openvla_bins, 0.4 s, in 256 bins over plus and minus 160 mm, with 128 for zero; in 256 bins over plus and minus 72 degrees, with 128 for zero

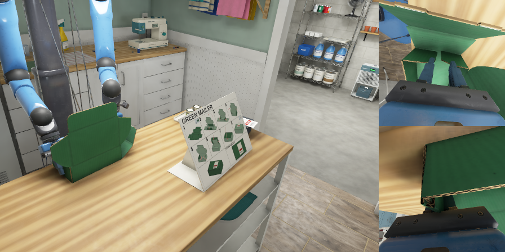R -488 174 1031, 34 93 11, 65 -32 69, 13. L -344 51 1167, -11 92 37, 76 31 -56, 37. Base. Camera 711, 8 -87 -48

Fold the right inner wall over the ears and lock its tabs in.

129 119 123 128 128 128 23 128 128 128 128 128 128 108 128 128 128
